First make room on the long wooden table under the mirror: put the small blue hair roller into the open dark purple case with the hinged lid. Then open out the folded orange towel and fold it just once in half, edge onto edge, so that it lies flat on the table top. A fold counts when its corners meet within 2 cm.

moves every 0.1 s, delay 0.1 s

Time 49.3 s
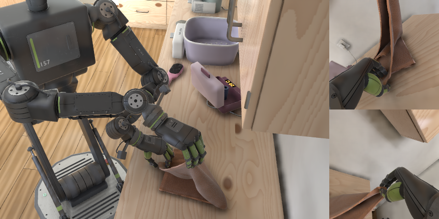C542 R522680399536591480579459455000t515540623i521555626m504554625r487549621l473551609e408646417 L496745445520598499402520503024t515473624i521434626m504434625r488433622l473430610e490703518

L502497501500500507500t500496500i500506500m500505500r500505500l500505500
L502497500500500507500t500496500i500506500m500505500r500506500l500505500
L503497500501500507500t500496500i500507499m500505500r500506500l500506500
L503497500501500508500t500496500i500507499m500505500r500506500l500506500e506495500
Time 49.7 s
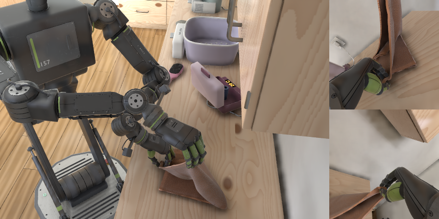C542 R522680399536591480579459455000t515540623i521555626m504554625r487549621l473551609e408646417 L497744445511599499401511503014t515469624i521441626m504440625r488439622l473436610e491702519

L503497500500500508500t500496500i500506500m500505500r500506500l500506500
L502496500500500507500t500495500i500505500m500505500r500506500l500506500
L501497500500500504500t500494500i500506499m500505500r500506500l500506500
Lt500494500i500507498m500505500r500506500l500506500
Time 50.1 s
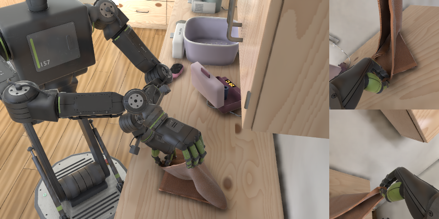C542 R522680399535591480579459455000t515540623i521555626m504554625r487549621l473551609e408646417 L499743445500600500400500503005t515466625i521446626m504445625r487447622l472443610e493700520

Lt500492499m500506499l500506499
Lt500495498i499503499m500502499
Lt501485495i498508497m501504498
Lt502477492i498513495m501506497
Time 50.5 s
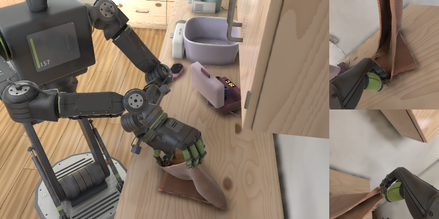C542 R522680399536591480579459455000t515540623i521555626m504554625r487549621l473551609e408646417 L499743445499600500400499503002t515465626i522448626m504449626r487452622l472450609e494700520

Lt503471489i498516494m501507497
hold
hold
hold
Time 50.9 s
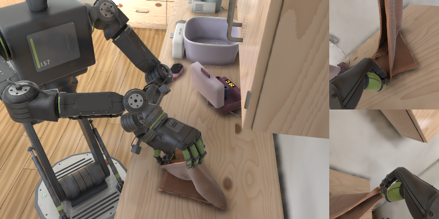C542 R522680399535591480579459455000t515540623i521555626m504554625r487549621l473551609e408646417 L499743445499600500400499503000t514463625i518447626m504450626r487453622l472451609e494700520

hold
hold
hold
hold
